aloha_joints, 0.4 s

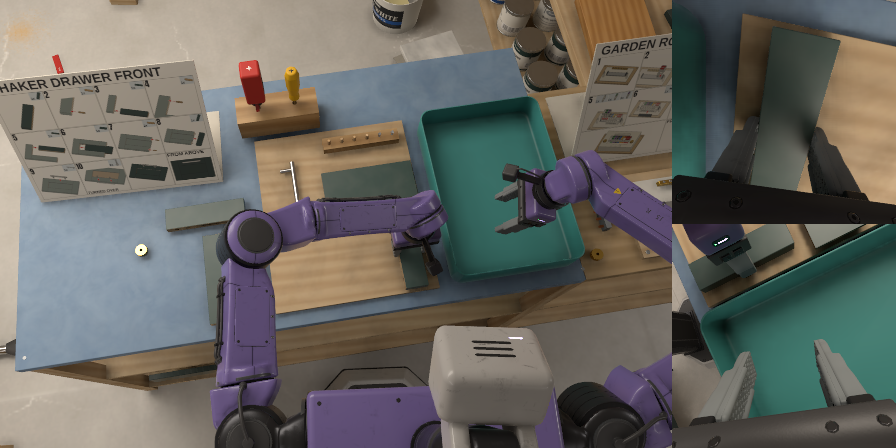R joints 114 67 61 113 90 75 -65, 474 -225 1003, 5 37 -93, 99 -14 0, 60. L joints 94 7 68 89 72 81 -116, 445 -45 887, 0 0 -100, -12 99 0, 49. Torso joints 795. Base. Camera 86 125 2066, 33 -1 -94, -4 -100 0
[1.636, 0.130, 1.179, 1.551, 1.249, 1.409, -2.029, 0.53, 1.986, 1.173, 1.059, 1.966, 1.570, 1.308, -1.141, 0.64, 0.795, 0.000, 0.000, 0.000]

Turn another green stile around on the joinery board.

[1.634, 0.132, 1.178, 1.554, 1.247, 1.407, -2.025, 0.64, 1.986, 1.173, 1.059, 1.966, 1.570, 1.309, -1.141, 0.64, 0.795, 0.000, 0.000, 0.000]
